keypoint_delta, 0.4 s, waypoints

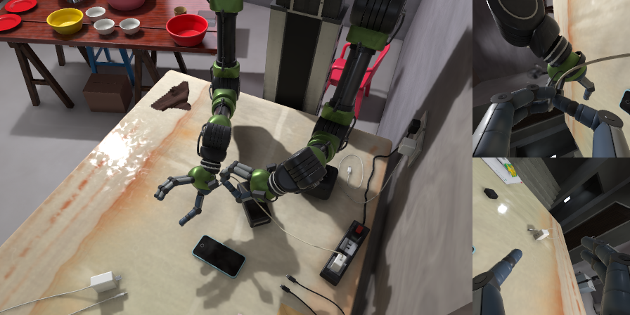R -167 827 477, -68 17 -71, -49 -83 27, 92, tips 0 -55 146, 12 54 146, -12 54 147. L -28 748 516, -90 27 34, 15 93 -33, 0, tips 0 10 129, 12 -3 130, -12 -10 130. Base. Camera 1752, 1 78 62, 100 -1 0

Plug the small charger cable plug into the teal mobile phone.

R489509511529499483607455418t500500500i500500500m500500501 L548589560474416453484405434t500495497i500503498m500505499 B500500500
